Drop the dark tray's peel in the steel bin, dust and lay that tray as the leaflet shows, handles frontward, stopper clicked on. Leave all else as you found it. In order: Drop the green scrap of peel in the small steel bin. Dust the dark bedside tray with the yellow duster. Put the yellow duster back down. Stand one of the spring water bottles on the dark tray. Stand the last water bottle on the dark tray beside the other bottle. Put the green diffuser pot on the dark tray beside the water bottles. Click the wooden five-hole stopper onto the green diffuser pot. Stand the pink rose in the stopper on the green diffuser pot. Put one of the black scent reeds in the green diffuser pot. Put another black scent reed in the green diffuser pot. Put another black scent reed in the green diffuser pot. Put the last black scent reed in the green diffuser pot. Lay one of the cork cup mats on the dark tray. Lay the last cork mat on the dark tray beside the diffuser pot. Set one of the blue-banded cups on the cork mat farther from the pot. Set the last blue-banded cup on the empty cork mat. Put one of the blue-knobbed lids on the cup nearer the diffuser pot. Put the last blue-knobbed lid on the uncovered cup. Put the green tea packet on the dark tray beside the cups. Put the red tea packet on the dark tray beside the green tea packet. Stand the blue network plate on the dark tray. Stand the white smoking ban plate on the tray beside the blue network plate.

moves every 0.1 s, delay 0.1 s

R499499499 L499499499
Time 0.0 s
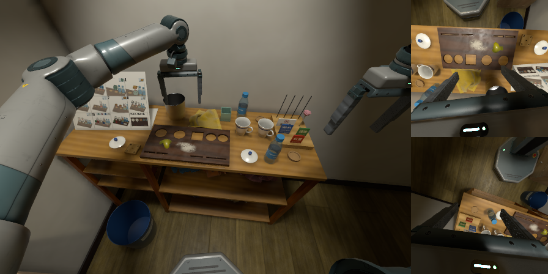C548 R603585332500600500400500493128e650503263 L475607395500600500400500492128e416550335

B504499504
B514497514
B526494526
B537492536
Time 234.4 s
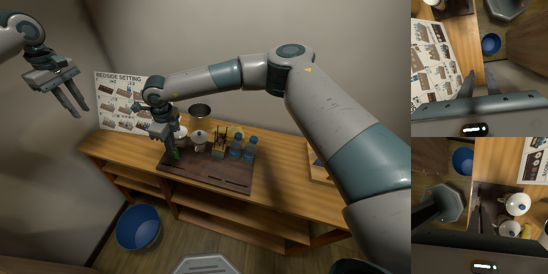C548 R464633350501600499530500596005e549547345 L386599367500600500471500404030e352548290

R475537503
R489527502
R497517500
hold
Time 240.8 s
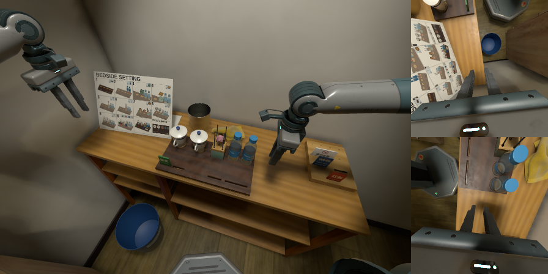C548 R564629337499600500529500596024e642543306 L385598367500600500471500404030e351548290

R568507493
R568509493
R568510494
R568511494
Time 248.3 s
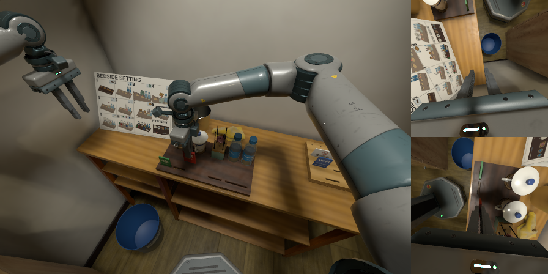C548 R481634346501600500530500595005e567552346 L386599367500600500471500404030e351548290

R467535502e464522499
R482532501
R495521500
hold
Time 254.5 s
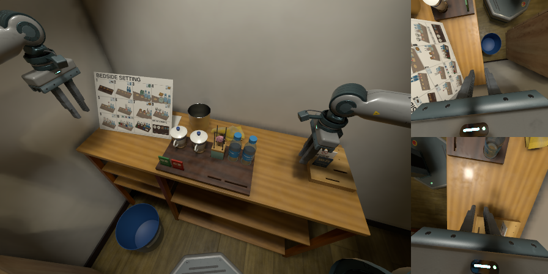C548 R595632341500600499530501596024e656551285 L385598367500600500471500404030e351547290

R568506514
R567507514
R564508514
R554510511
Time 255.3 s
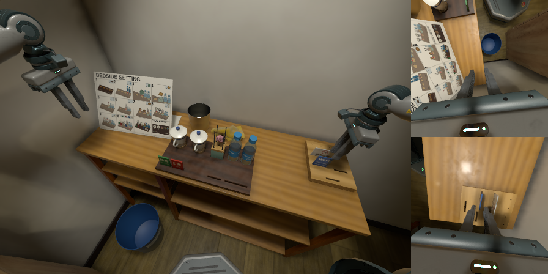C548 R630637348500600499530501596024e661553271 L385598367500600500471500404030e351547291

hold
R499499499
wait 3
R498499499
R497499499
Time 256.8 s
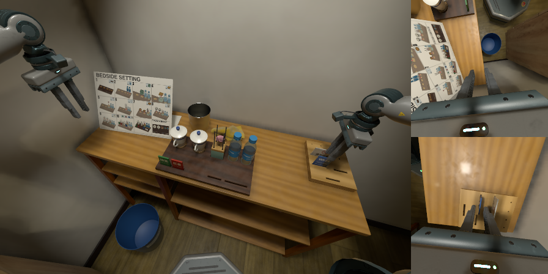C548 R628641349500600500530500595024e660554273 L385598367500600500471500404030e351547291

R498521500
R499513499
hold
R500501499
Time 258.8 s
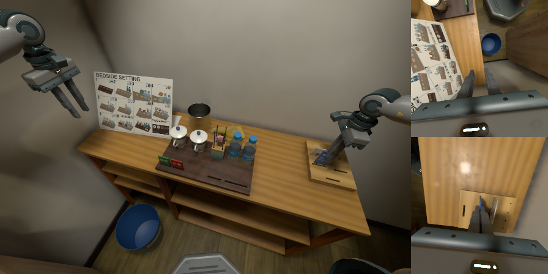C548 R627638350500600500530500595003e660553274 L385598367500600500471500404030e351547290

R456463493
R443478492
R437490492e488493530
R434497490e485494535
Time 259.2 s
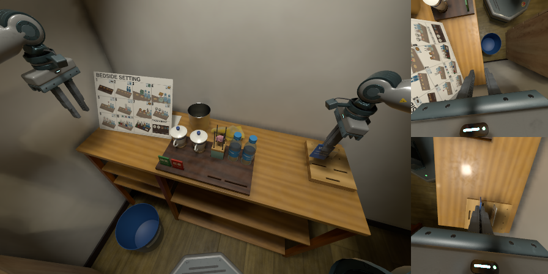C548 R612627348501600500530500595003e659551276 L385598367500600500471500404030e351547291

R433500490e484493536
R433501490
R433501490
R433501490
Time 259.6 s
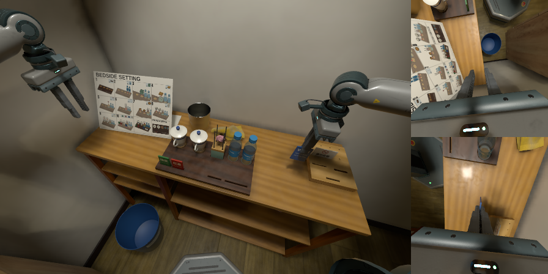C548 R593626345501600500530500595003e654548288 L385598367500600500471500404030e351547291

R433501490
R433501490e465496549
R433501490e462495549
R433501490e458496549
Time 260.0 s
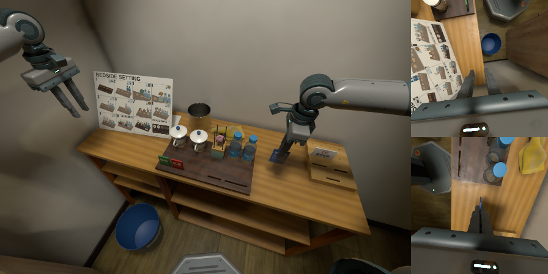C548 R568627342501600500530500595003e644548303 L385598367500600500471500404030e351547290

R433501490e452497549
R433501490
R433501490500499501500
R434503490
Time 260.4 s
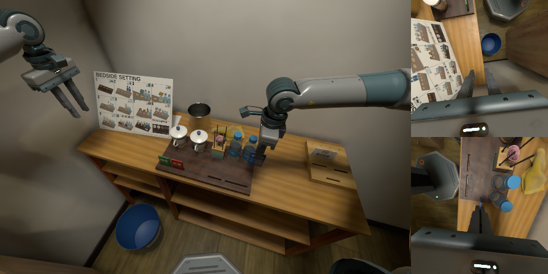C548 R546628339501600500530500595003e629546320 L385598367500600500471500404030e351547290

R434505490
R435509490e438507536
R438516491e437510532
R444525492
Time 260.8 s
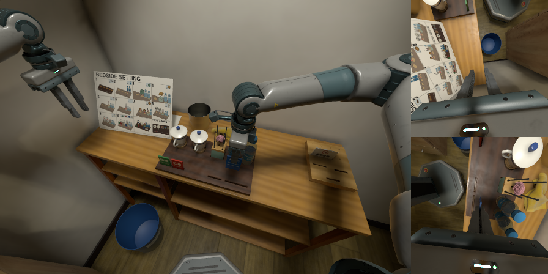C548 R526629337500600500529500596003e609547333 L385598367500600500471500404030e351547290

R457531493
R473533495
R488525497
R497515498
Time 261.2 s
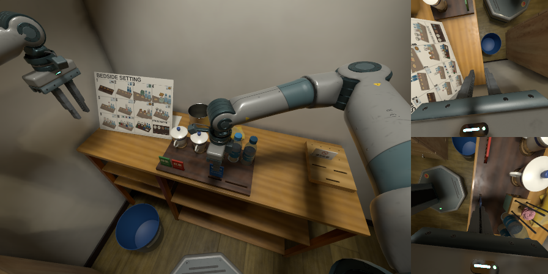C548 R511640334501600500529500596003e593555340 L385599367500600500471500404030e351548290

hold
hold
hold
hold
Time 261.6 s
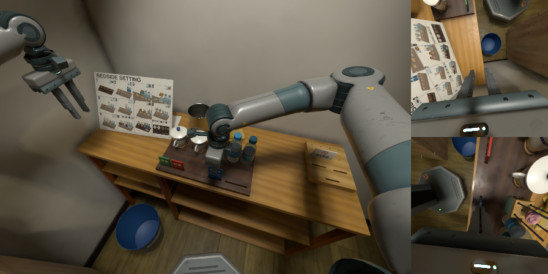C548 R509644334500600500529500596003e592558341 L385599367500600500471500404030e351548290

hold
hold
R502499499
hold
R502499499
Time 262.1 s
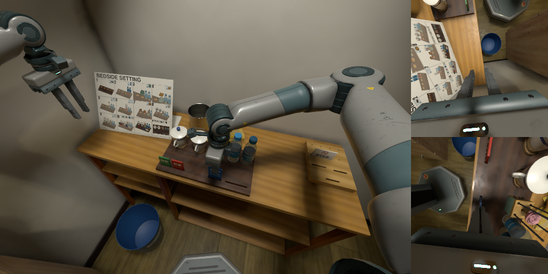C548 R509644334500600500529500596003e592558341 L385599367500600500471500404030e351548290

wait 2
R501500500
R500503500
R500505500
R500506499
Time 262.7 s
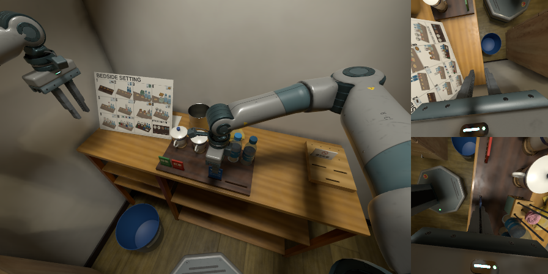C548 R510644334500600500529500596003e592558341 L385599367500600500471500404030e351548290

R501506499
R501506499
R501507499
R501507499
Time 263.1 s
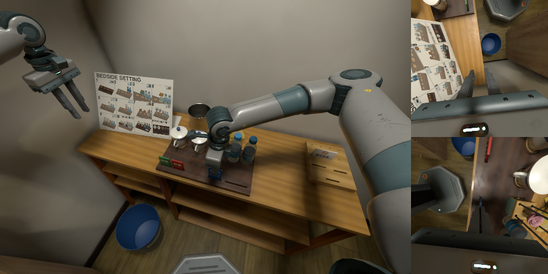C548 R509646335500600500529500596003e592560341 L385599367500600500471500404030e351548290

R501507499
hold
hold
hold
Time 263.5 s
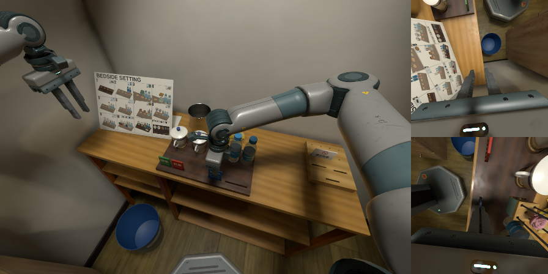C548 R509649335500600500529500596003e592561341 L385599367500600500471500404030e351548290

hold
hold
R501499499
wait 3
R501499499500500500513
hold
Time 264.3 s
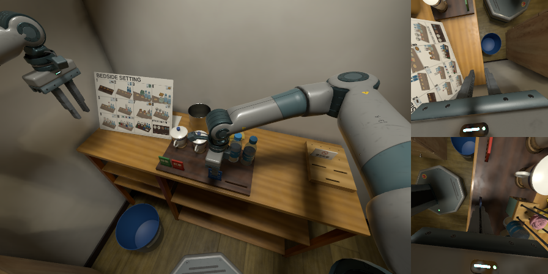C548 R509649334500600500529500596003e592561341 L385599367500600500471500404030e351548290

hold
hold
hold
hold
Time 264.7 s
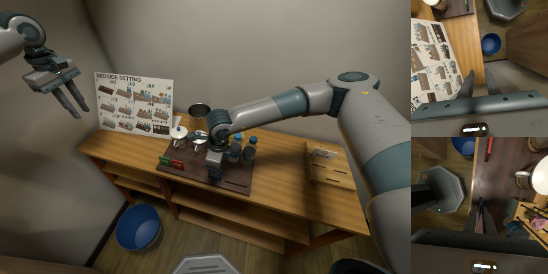C548 R509649335500600500529500596016e592561341 L385599367500600500471500404030e351548290

hold
hold
hold
hold
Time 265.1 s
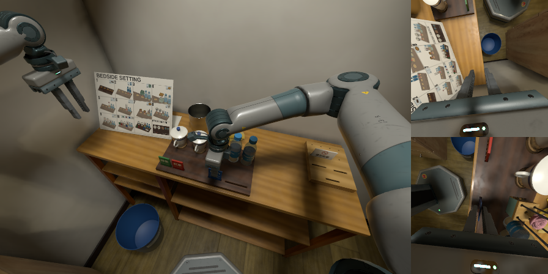C548 R509649335500600500529500596016e591561341 L385599367500600500471500404030e351548290

hold
R501490499501500500508
R503479499
R510464499
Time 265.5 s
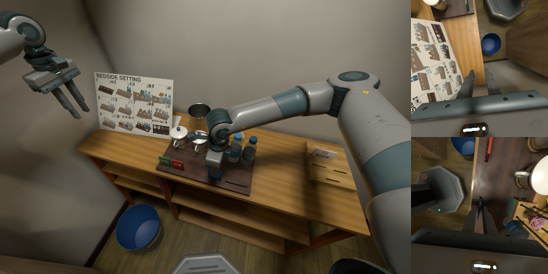C548 R509647334500600500529500596024e591561341 L385599367500600500471500404030e351548290

R521455499
R538459500
R552470500e554480477
R563484501e561488470
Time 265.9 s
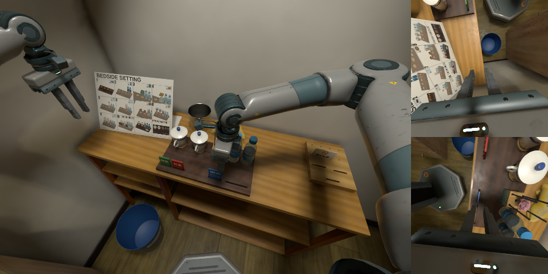C548 R517634335500600501529499596024e599553338 L386599367500600500471500404030e351548290

R567493501e562493465
R569499502e563498460
R568502503e560501457
R568503506e555502455
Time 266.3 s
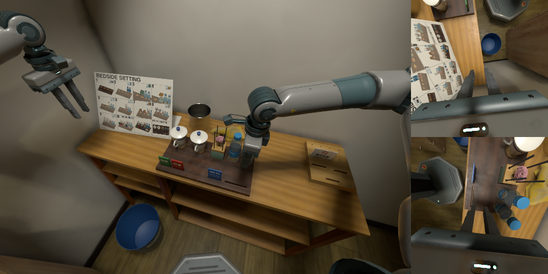C548 R539632336499600501529499596024e619549327 L385599367500600500471500404030e351548290

R568503507e551503453
R568503510e546502453
R568503511
R568503513500501500500
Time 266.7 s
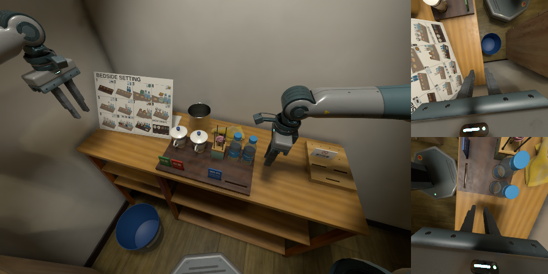C548 R561633339499600500529500596024e638550311 L385599367500600500471500404030e351548290

R567504514
R566503516
R566502518500500499500
R566502518
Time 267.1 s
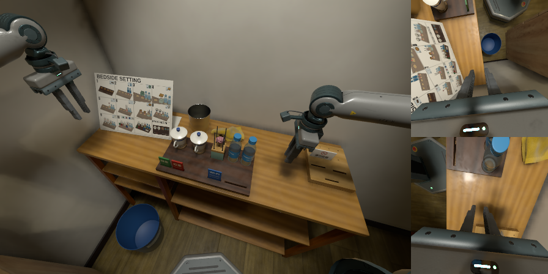C548 R581635343499600500530500596024e650552295 L385600367500600500471500404030e351548290

R566502518
R566503518
R566503518e509499481 Le502499502
R565504518
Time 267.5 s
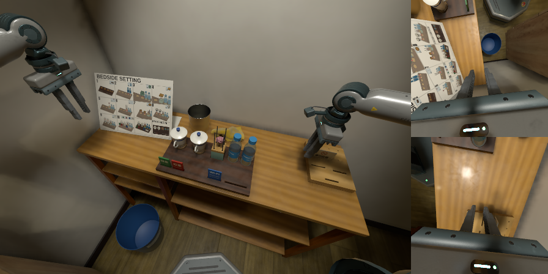C548 R605636351499600500529501596024e656553285 L385600367500600500471500404030e351548290

R565504519
R564506518
R560508517
R549511513
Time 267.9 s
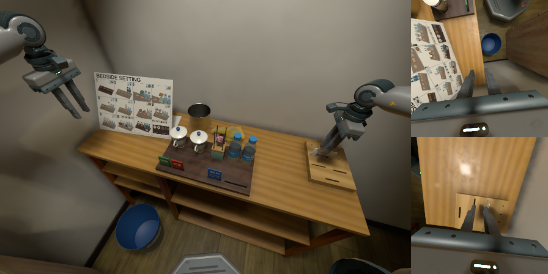C548 R627637357499600500529501596024e658553280 L385599367500600500471500404030e351547290

R536513509
R520509505
R509505502
hold
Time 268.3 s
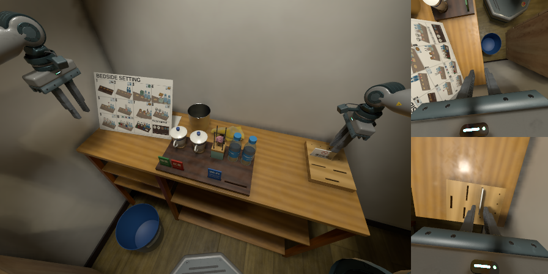C548 R638641360499600500530500596024e658554279 L385599367500600500471500404030e350547290

hold
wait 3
R498498499
hold
R498498499
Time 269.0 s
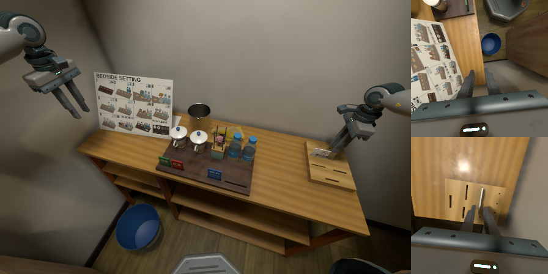C548 R639642360500600500530500596024e658554280 L385599367500600500471500404030e351547290

hold
hold
hold
R493503501
R488508503
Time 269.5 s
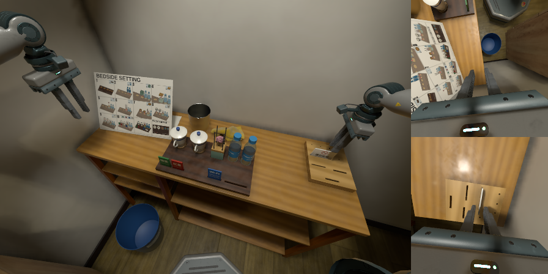C548 R638642361500600500530500596024e658554280 L385599367500600500471500404030e351547290

R487517503
R490524502
R495525500e495505511
R498521499e496503508 Le502504503
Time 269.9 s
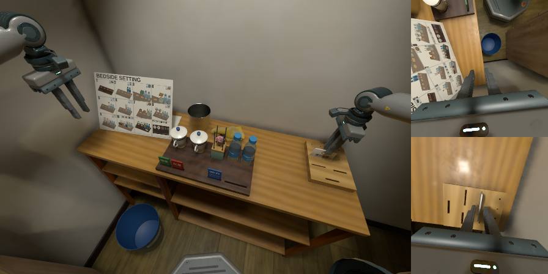C548 R635648362500600500529500596024e657556282 L385599367500600500471500404030e351547290

R500512499
hold
hold
hold
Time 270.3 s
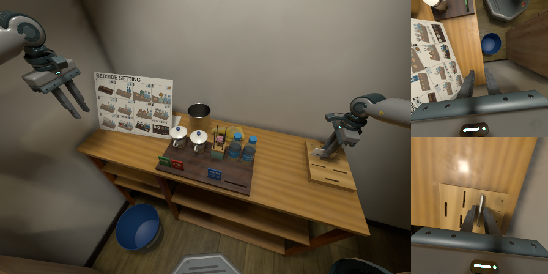C548 R635652362500600500530500596024e656556284 L385599367500600500471500404030e351547290

R499499499500500500476
hold
hold
hold
R500497499
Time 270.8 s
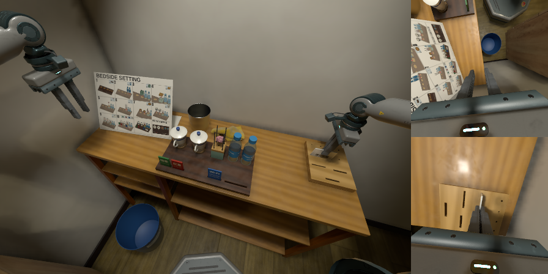C548 R634652362500600500530500596003e656556284 L385599367500600500471500404030e351548290

R500489499
R499477499
R497461498
R492450496
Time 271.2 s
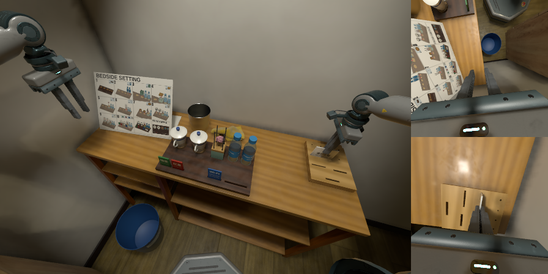C548 R634648362500600500529500596003e656555283 L385599367500600500471500404030e351548290

R476453491
R460463486
R446477482
R439486480e495493510
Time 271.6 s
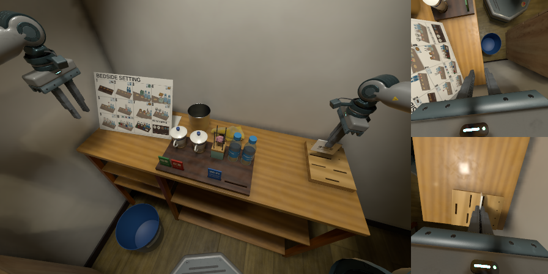C548 R628635360500600500530500596003e657552281 L385599367500600500471500404030e351548290

R437493479
R436497478
R436500478
R436501478
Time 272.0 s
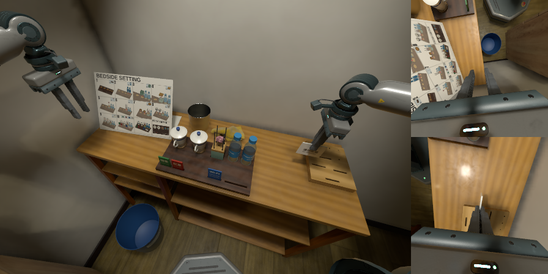C548 R608632353501600500530499596003e656551284 L385599367500600500471500404030e351548290

R437501478
R437501478e482497532
R436500478e477497537
R436500478e472497541
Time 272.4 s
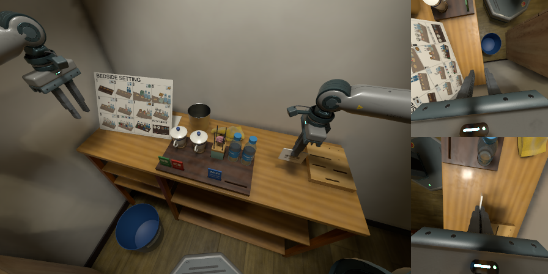C548 R584633346500600500530500596003e651551293 L385599367500600500471500404030e351548290

R436501478e470500542
R437501478e465500544
R437501478e461502545
R437501479e456502546
